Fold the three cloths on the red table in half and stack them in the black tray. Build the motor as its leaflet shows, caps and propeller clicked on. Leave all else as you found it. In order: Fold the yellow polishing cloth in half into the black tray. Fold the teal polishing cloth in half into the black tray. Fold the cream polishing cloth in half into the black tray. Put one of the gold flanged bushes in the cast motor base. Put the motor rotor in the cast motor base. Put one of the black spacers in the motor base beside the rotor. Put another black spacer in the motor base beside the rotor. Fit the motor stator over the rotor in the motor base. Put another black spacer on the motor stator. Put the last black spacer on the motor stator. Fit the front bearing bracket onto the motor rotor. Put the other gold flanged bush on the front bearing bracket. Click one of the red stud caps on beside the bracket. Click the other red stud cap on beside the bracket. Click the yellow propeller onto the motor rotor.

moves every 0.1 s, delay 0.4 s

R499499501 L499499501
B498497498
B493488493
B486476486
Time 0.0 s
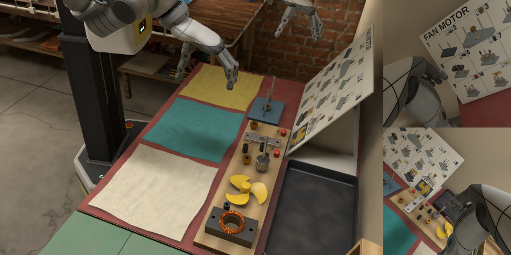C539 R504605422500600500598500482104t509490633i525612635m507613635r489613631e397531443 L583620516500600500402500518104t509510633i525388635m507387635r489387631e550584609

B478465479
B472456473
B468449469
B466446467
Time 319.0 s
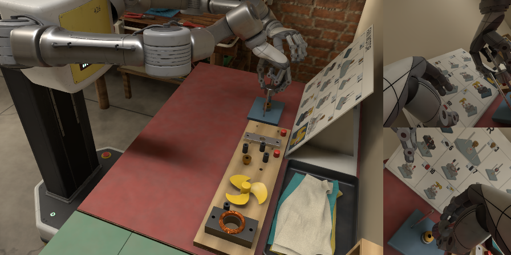C539 R559646479497600493595500468027t515528634i526571635m507572635r489547560e482586418 L581642512519569430467572561040t514477634i525421636m507421635r489420632e496628617

Rt500519495
R498499500501500499500t500519495
R498500500t499519494
R498502500501500499500t499519494
R499502500501500499500t499519494
R499502499t499519495
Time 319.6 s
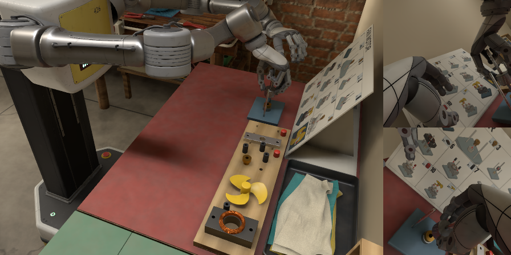C539 R559647479497600493595500468027t515528634i526571635m507572635r489547560e482587418 L581642512519569430467572561040t514477634i525421636m507421635r489420632e496628617

R499501499t499519495i498490497
R498501499t499519495
R498501500t499519495
R499501500t499520494
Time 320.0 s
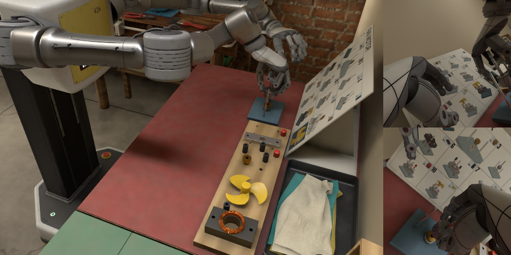C539 R559649479499600495595499468027t515528634i526572635m507572635r489547560e482588417 L581642512519569430467572561040t514477634i525421636m507421635r489420632e496628617

R499500500t499520494
R499500499t499520494
R498501499t499520495
Rt499520495
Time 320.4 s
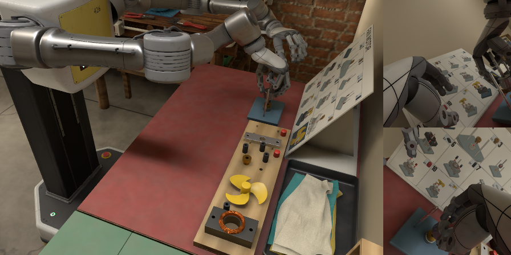C539 R559650479499600495595499468028t515528634i526571635m507572635r489547560e482589417 L581642512519569430467572561040t514477634i525421636m507421635r489420632e496628617

R499500500t499520494
R499500500t499520494
R499501500t499520494
Rt499519494m500491496
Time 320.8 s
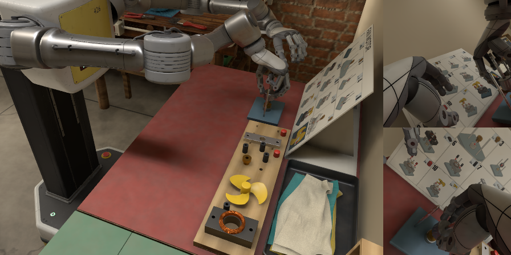C539 R559651479499600495595499468027t515528634i526571635m507572635r489547560e482589417 L581642512519569430467572561040t514477634i525421636m507421635r489420632e496628617

R498499499t499519494
Rt499520494
Rt499520495
R499498500t499520495m500491497
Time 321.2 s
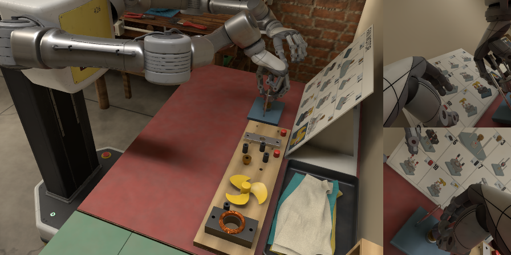C539 R559652479499600495595499468027t515528634i526571635m507572635r489547560e482590417 L581642512519569430467572561040t514477634i525421636m507421635r489420632e496628617

R499499500t498520495
R499501500t498520495
R499502499t498520494
R499502499t498520494
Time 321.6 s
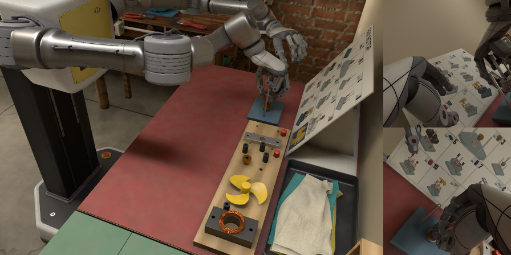C539 R559652479499600495595499468027t515528634i526571635m507572635r489547560e482590417 L581642512519569430467572561040t514477634i525421636m507421635r489420632e496628617

R498502500t498520494
R498502500t498520494
R499502500t498520494
R499502500t498520494
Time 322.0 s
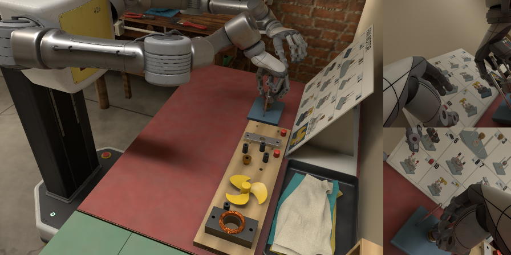C539 R559653479499600495595499468028t515528634i526571635m507572635r489547560e482591417 L581642512519569430467572561040t514477634i525421636m507421635r489420632e496628617

Rt498520494
R498500499t498520494
R499500499t498520494
Rt498520494
